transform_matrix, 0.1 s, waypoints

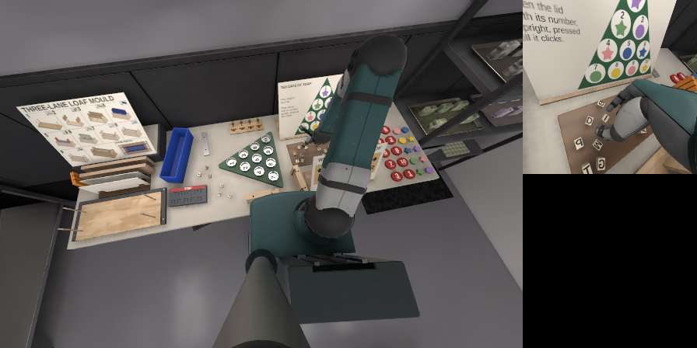R 490 -93 81, 1 35 -94, 70 -67 -24, 20, tips 15 22 124, 15 72 125, 6 43 74. Base. Head -3 68. Camera -3 170 893, 37 -2 -93, -5 -100 0
matrix: 0.711 0.703 0.009 0.490 0.658 -0.669 0.346 -0.093 0.250 -0.240 -0.938 0.081; gripper: 0.020; thumb: 0.015 0.022 0.124; index: 0.015 0.072 0.125; middle: 0.006 0.043 0.074
base: 0.000 0.000 0.000
head: -0.046 1.187

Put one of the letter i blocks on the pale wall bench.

matrix: 0.741 0.671 0.024 0.495 0.621 -0.699 0.356 -0.110 0.256 -0.249 -0.934 0.065; index: 0.015 0.073 0.125; middle: 0.006 0.044 0.074
head: -0.059 1.175
